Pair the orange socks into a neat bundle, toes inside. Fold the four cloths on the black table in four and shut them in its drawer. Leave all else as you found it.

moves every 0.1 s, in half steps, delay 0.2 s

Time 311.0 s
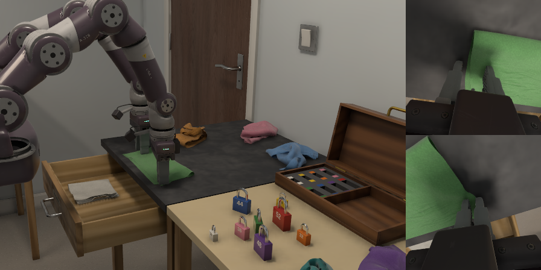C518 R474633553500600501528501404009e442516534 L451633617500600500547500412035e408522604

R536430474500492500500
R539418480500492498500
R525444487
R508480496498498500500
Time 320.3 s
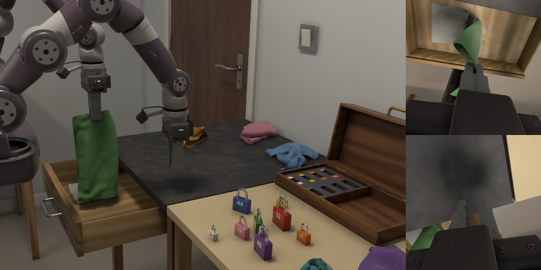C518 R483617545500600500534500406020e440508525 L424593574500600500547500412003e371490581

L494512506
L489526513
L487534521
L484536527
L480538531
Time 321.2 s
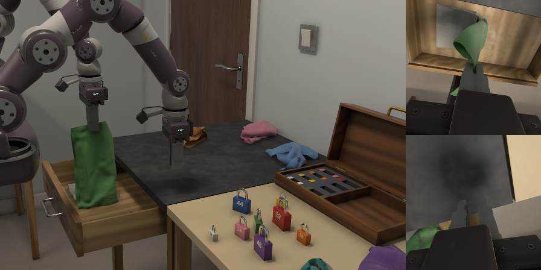C518 R483617545500600500534500406020e440508525 L419606583500600500547500412003e377493585

L462548566510500505500
L460546568510500505500
L462544568510500505500
L464538564512500505500e526524536
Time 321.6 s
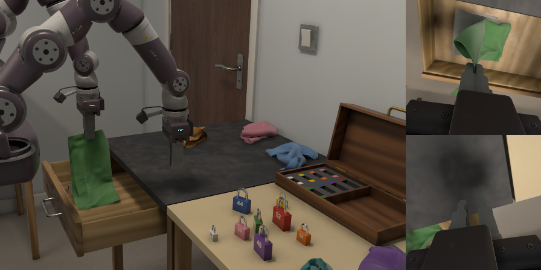C518 R483617545500600500534500406020e440508525 L413615595497600504547505412003e382496589

L467534558512500505500e522522533
L471528550
L475524545506500502500
L478520541
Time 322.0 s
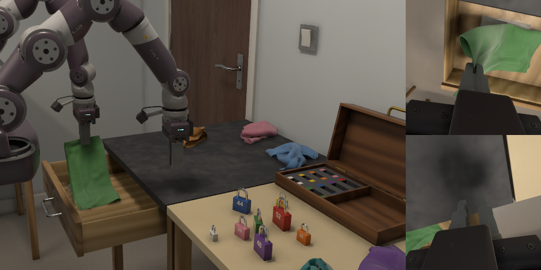C518 R483617545500600500534500406020e440508525 L405626610493599511547513412003e388502599

L482518535506500500500
L484516529
L487512523504500502500
L493504514
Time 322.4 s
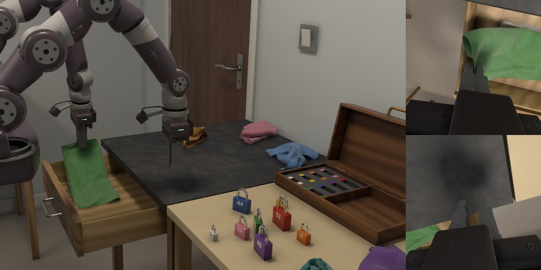C518 R483617546500600500534500406020e440508525 L401630618493599513546515413003e388506603

hold
L498498500502500500500
hold
hold
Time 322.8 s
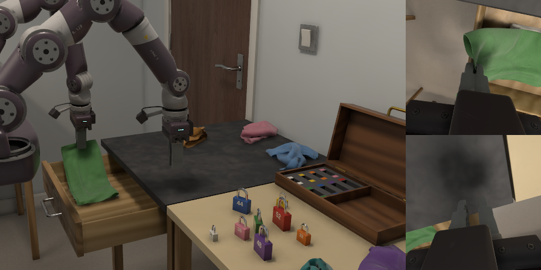C518 R483617546500600500534500406020e440508525 L399632621492599515546517413003e388508605

hold
L505500486502500500500
L513500475506500502500
L518502465506500502500
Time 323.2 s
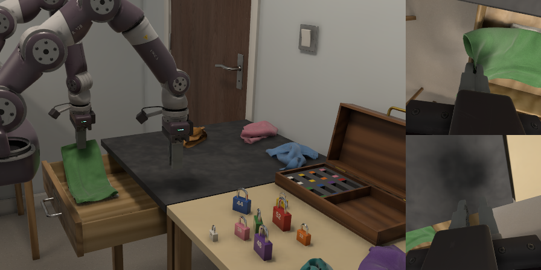C518 R483617546500600500534500406020e440508525 L399632621492598515546517413003e388508603

L518504459504500502500
L523506455504500502500
L525510453506500502500
L529520446510500505500
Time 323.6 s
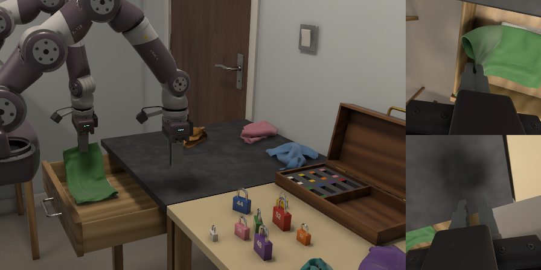C518 R483617545500600500534500406020e440508526 L403633614490598519546522414003e391509598

L532530436512500507500
L534538434514500509500
L532544438514500507500
L527542447512500505500
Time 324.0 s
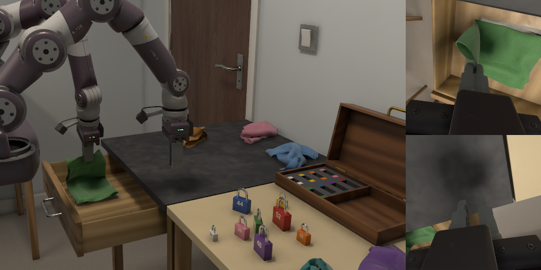C518 R483617545500600500534500406020e440508526 L409637602486595527545530416003e398515586

L520538457508500504500
L518534465506500504500
L516532471508500502500
L511532479508500502500
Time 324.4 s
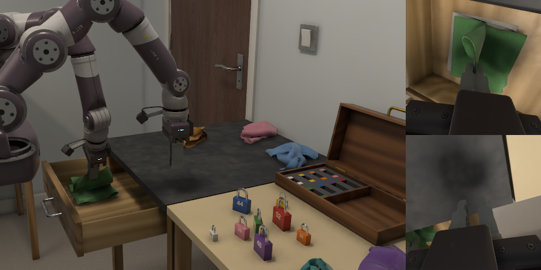C518 R483617545500600500534500406020e440508525 L415646590481591536543541419003e406527573

L507528484506502502500
L502516492504502502500
hold
L498500500
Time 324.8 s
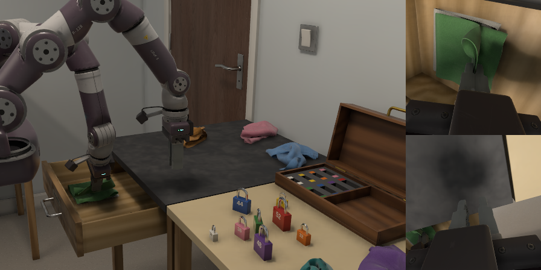C518 R483617545500600500534500406020e440508525 L418654585478588541541547422003e410537566

hold
L498500500498500498510
L500500496488500493500
L502500492479500489513
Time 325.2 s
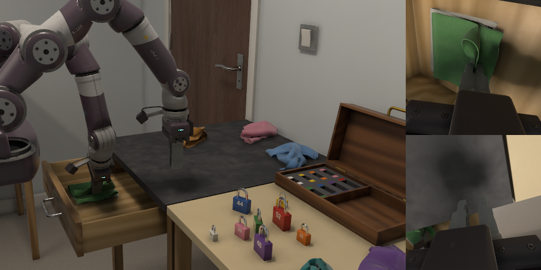C518 R483617545500600500534500406020e440508525 L419654584479589541541546422014e410537566

L505502490475500487500
L505504488475500487500
L505506486477500487500
L507506484479500489504
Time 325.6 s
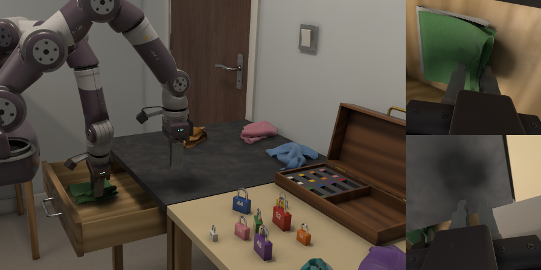C518 R483617545500600500534500406020e440508525 L420655583486595527544531416027e409533570

L507506484479500489500
L509506482481500489500
L507504478486500493500
L509502476490500495500
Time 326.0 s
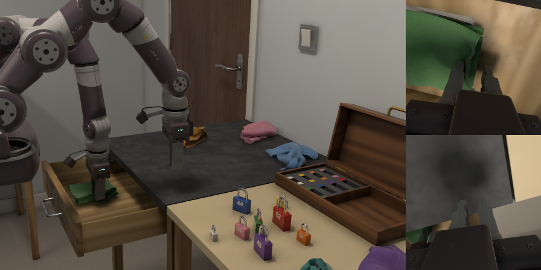C518 R483617545500600500534500406020e440508525 L422657579494599511546512412031e409531574

L511500477492500496500
L509496476494500496500
L509472482494500498500
L507444488494500498500
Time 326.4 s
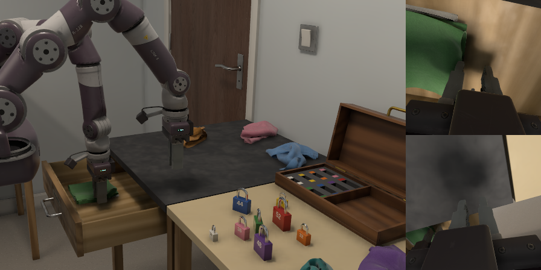C518 R483617545500600500534500406020e440508525 L424657574498600504547505412031e410531574

L506418492
L504406494496500498500
L508410500498500496500
L510420507502500496503
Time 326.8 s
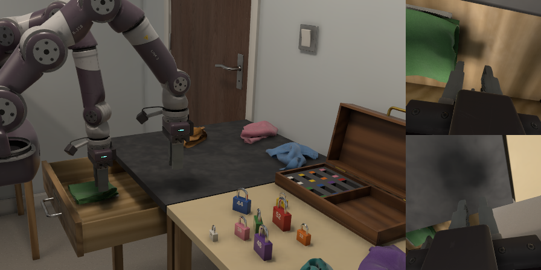C518 R483617545500600500534500406020e440508525 L427644571500600501547501412031e407521574

R498498500 L513426513504500494500
L513430519504500494504
L515432523504500494500
L515440525504500494500
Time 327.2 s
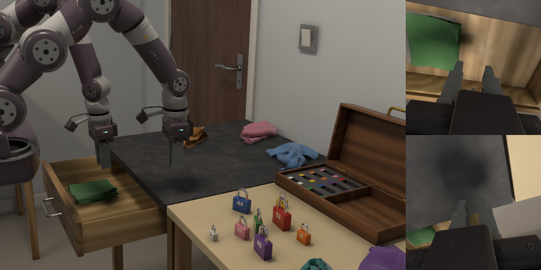C518 R483617545500600500534500406020e440508525 L429627573505600502547499412036e397508576

L509464517
L502488506
hold
hold
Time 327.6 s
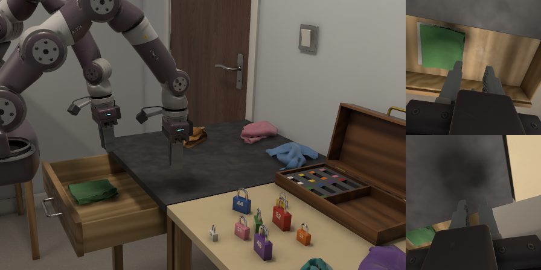C518 R483617545500600500534500406020e440508525 L432617577508600504547500411035e389501579

R514492505502498496503 L498488506502514496503
R532488510502496492505 L499478514504528492505
R537486510502496492500 L501474516505532490500
R537488512504496492503 L501476518505532490503
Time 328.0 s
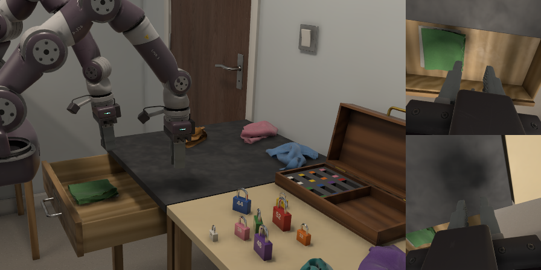C518 R485616546502600501535500406025e440508525 L432615578510599504540500408041e388500579

R539488512505496490500 L501476518503532490500
R537488512503494490500 L501476518503530490503
R535492512503494490500 L501476520503530490500
R535494512505496490504 L503478520501528488500
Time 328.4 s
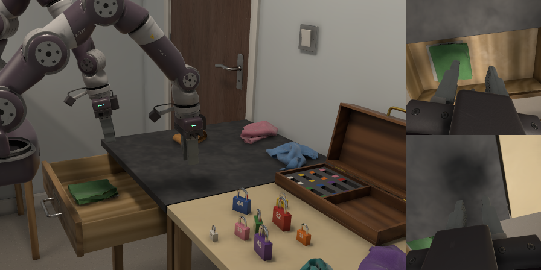C518 R494614548508600503538500408028e442510525 L433610582518598503517500401047e383496582

R537496514505496490500 L503478522501514480500
R537498514505496490500 L505476526502498472500
R537498516505496490500 L506476528502492470500
R537498516505496490503 L508476529502490468500
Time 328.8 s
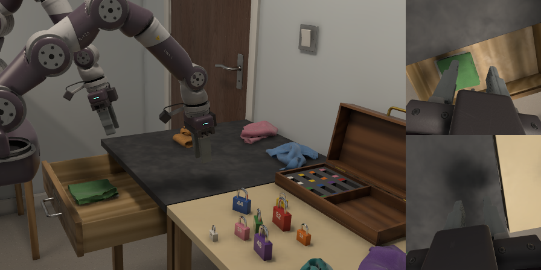C518 R504613552515599507542500409032e445513526 L435605587534594501503500400046e375492585

R539496516505496488500 L508478531502490468500
R537496516505494488500 L510478533504490468500
R531498516505494490500 L508482531504492468500
R527500514505496490500 L509484527506492468500e496508506
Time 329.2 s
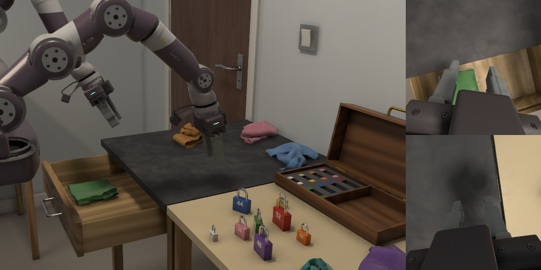C518 R511613555521597510545500410035e447516527 L437600593552585504509499400046e371491587

R524498509504498492500e502508500 L511486523506494468500e502516504
R518498507504500494500 L509488519506494468500
R516498507 L509488517504494466500
R516502507502500496500e504508502 L509490517506496468500e518528509
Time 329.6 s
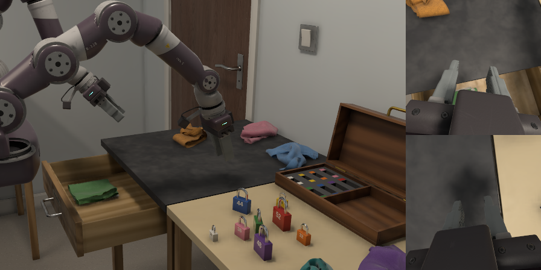C518 R518613557526596514547500412035e449519527 L439597598571570510514500401046e370493588

R516502507 L509490517506502470500e519528513
R512500507502500496500e506510504 L507490514506506470500e523530519
R508502504 L509492513504508472500e531532526
R506500502502500496500 L509490511503508474500e531530526
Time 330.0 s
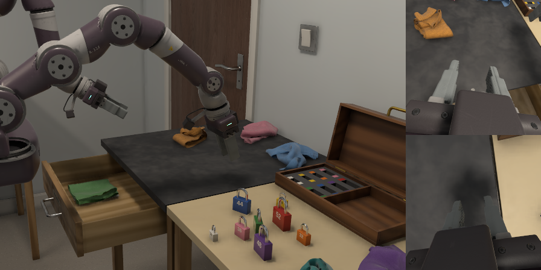C518 R521614559528595515547500412035e451522527 L442595602585551513515500401046e374498590

R504500502e500502500 L504494506501504484500e517522517
hold
hold
hold
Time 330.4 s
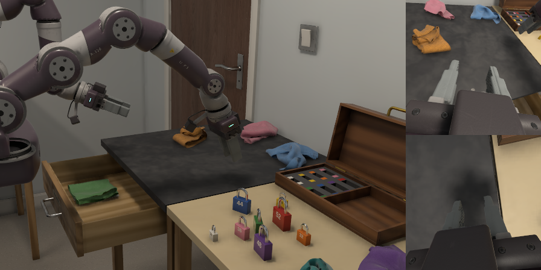C518 R523614560530594516547500412035e451522528 L444594604592538510511500401046e379504595

B501500500
B508500500
B521501500
B535501499
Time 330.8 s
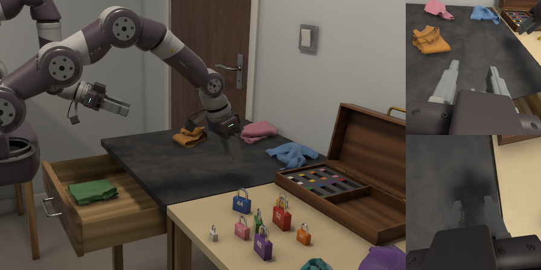C518 R523614560530594516547500412035e452523528 L444594604592538510511500401046e379504595

B545501499
B552501499
B555501499
B552501499
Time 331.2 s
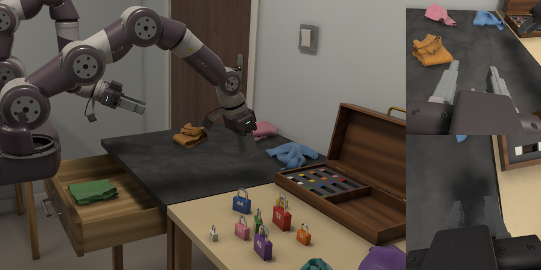C518 R537614567530594516547500412035e464523534 L458594612592538510511500401046e391504602

B545501500
B534501500
B521501500
hold
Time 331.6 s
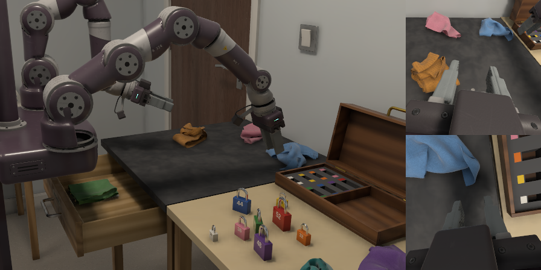C518 R557615578530594516547500411035e483522545 L478594623592538510511499401046e411504612

hold
hold
hold
L504502502500500500500
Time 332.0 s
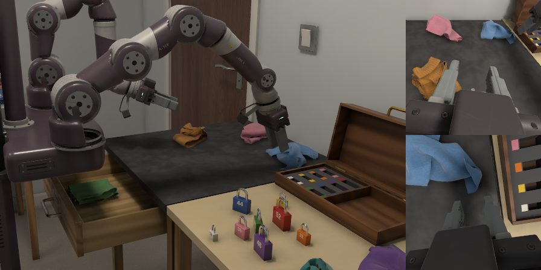C518 R559614579530594516546500411035e487522547 L479594624592537510511500401046e415504615

L502500502
hold
hold
hold
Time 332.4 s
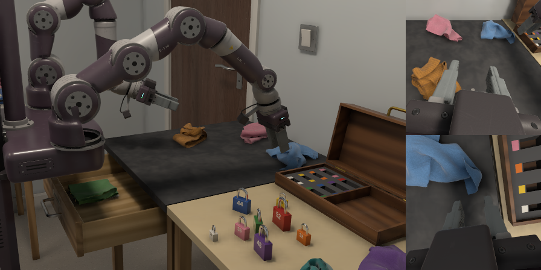C518 R559615579530594516546500411035e488523548 L480594624592538510511500401046e415504615

hold
R505520520498500502500
R510540539498500506500
R512544537498500506500
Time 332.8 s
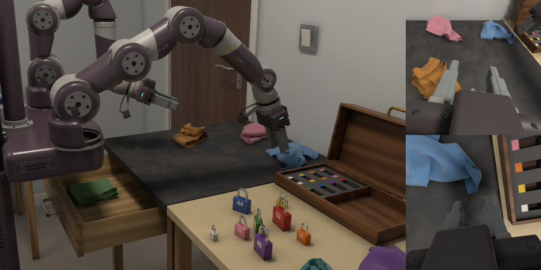C518 R559615580530594516546500411035e488523548 L480594624592537510511500401046e415504615

R511538527496500504500
R507534512498500502500
R504530504
R504526500
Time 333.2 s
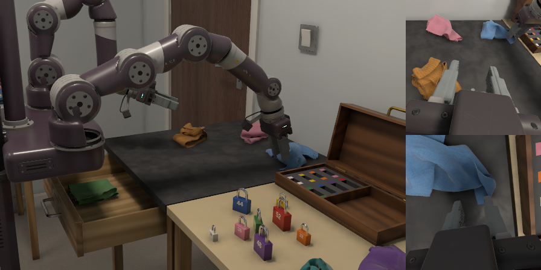C518 R562625587526596513546500411035e493536553 L480594624592538510511500401046e415504615

R504522498
R506516496
R504512494
R505510488
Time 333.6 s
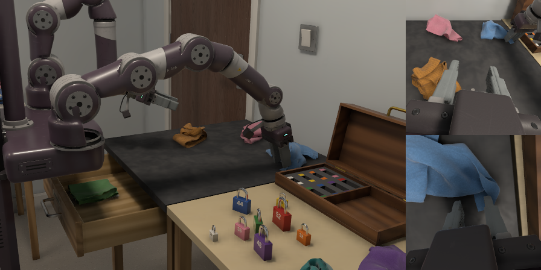C518 R564631587526596514547500411035e494541554 L480594624592538510511500401046e415504615

R507506486
R503502490
hold
hold
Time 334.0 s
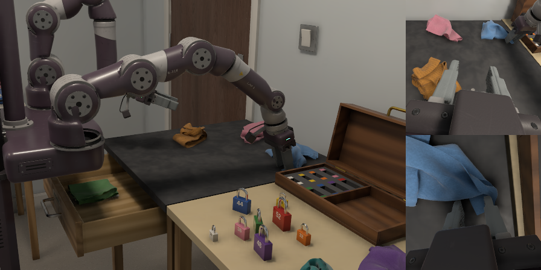C518 R565632585526596514546500411034e495542553 L480594624592537510511500401046e415504615

hold
R498502498498500500496
R500504496496500498490
R500504496
R498502494498502500495
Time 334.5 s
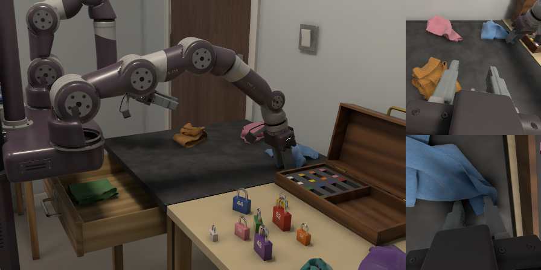C518 R565632584527596513546499411024e495542553 L480594624592537510511500401046e415504615

R500502492
R500502494498500500495
R500502494
R500502494498500500496
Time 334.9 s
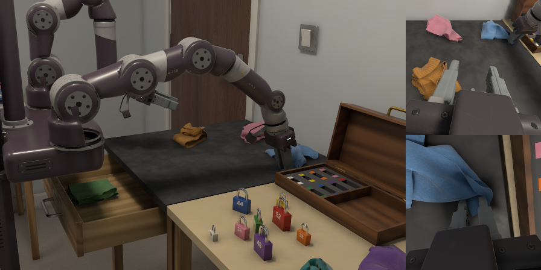C518 R566632583527596511546497411014e495542553 L480594624592537510511500401046e415504615

R500502494
R498502494498500500495
R500502494498500500495
R500502494500500500500
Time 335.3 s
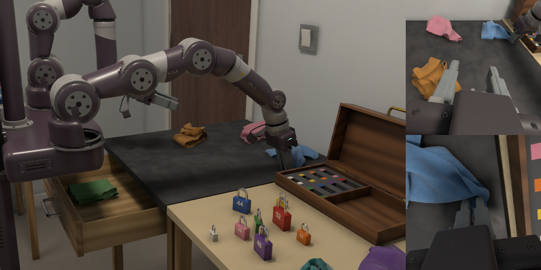C518 R567632582528596510546496411003e495543552 L480594624592537510511500401046e415504615

hold
R498502496
hold
hold
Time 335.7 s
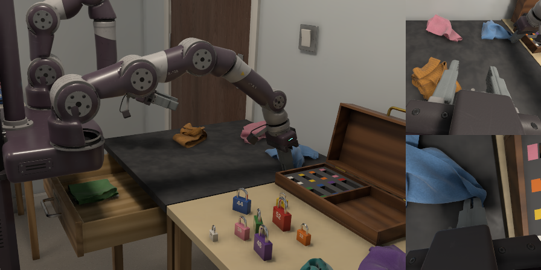C518 R567632581528596510546496411003e496543552 L480594624592537510511500401046e415504615

R496480502504504498500
R494456506508510496500
R494440508510510497500
R491440510510510497500
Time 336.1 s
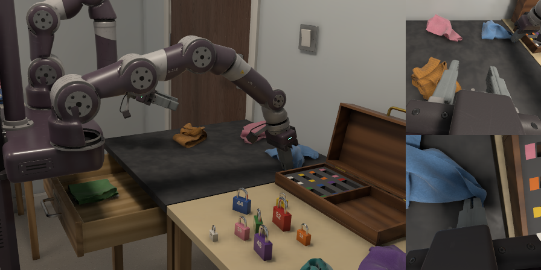C518 R567630582529595511544497410003e495541552 L480594624592538510511500401046e415504615

R489440511510510497500
R489440511512512499500
R487438511514518499500
R483438511514524499500
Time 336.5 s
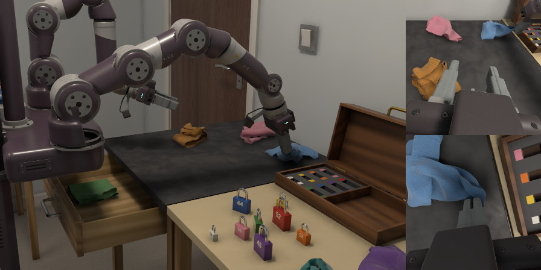C518 R565615584533593517535505406003e490528550 L480594624592537510511500401046e415504615

R479434515516526501500
R475434515516526501500
R471434515516528501500
R469434514516528501500
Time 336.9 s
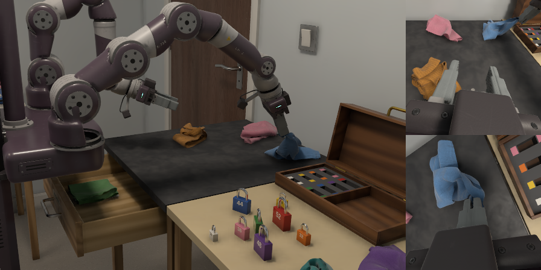C518 R561601587538590521516516403003e483517549 L480594624592537510511500401046e415504615

R469434516516526501500
R467434514516528501500
R467434514516528501500
R467434514516526499500
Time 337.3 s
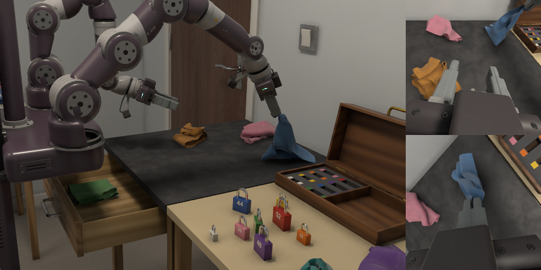C518 R555587591542588523495528404003e474508548 L480594624592537510511500401046e415504615

R467436512518526501500
R465438512520526503500
R465440512520526503500
R465442512522526503500
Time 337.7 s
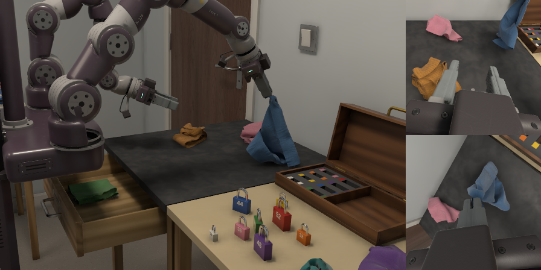C518 R549575593547585525479538410003e467501546 L480594624592537510511500401046e415504615

R465442510522526505500
R463442510520526505500
R461442510520526503500
R461442510520526503500
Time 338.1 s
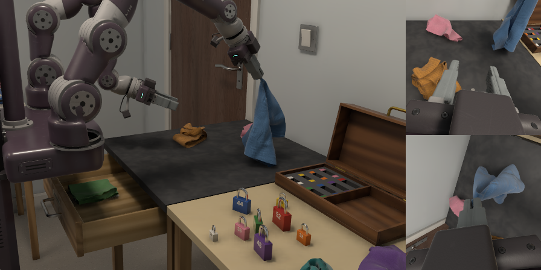C518 R541562596550582528460551424003e458495543 L480594624592537510511500401046e415504615

R459442510522526503500
R459442510522526503500
R460444508520526503500
R462450506518524503500
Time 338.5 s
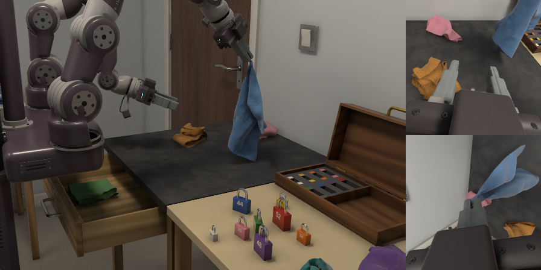C518 R532548599556577531444562445003e447489539 L480594624592537510511500401046e415504615

R476468505512514503500
R490488501
hold
R500500498500500500500
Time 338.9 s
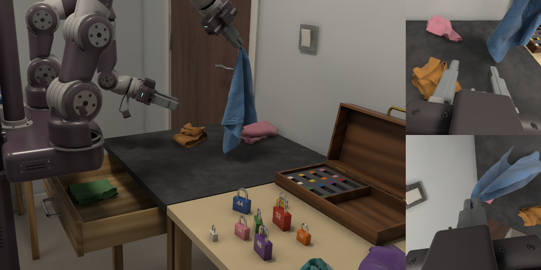C518 R527542600558575531438565457003e442488537 L480594624592537510511500401046e415504615

hold
hold
hold
hold
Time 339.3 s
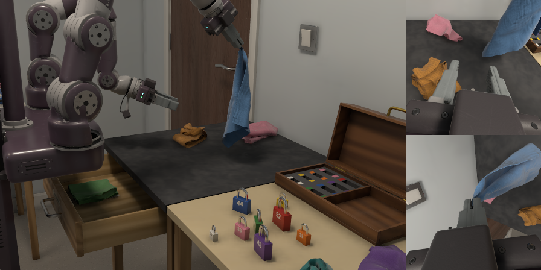C518 R527542600558575531438565457003e442488537 L480594624592538510511500401046e415504615

hold
hold
hold
hold
